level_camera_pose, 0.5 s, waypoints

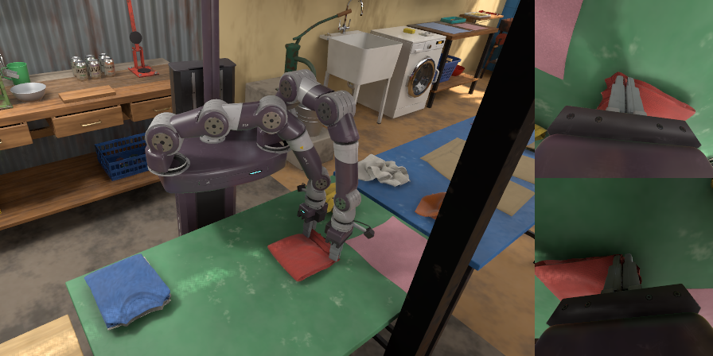R 197 886 1024, -5 100 -4, 80 6 60, 7. L 275 886 915, -2 100 -3, -60 -4 -80, 6. Base. Camera 1709, 3 55 84, 100 -6 0
R549722506495600496580506560007 L569721479498600497440496420006 B500500500

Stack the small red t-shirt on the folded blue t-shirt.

R548714505495600497580506560004 L567715478498600497440497420004
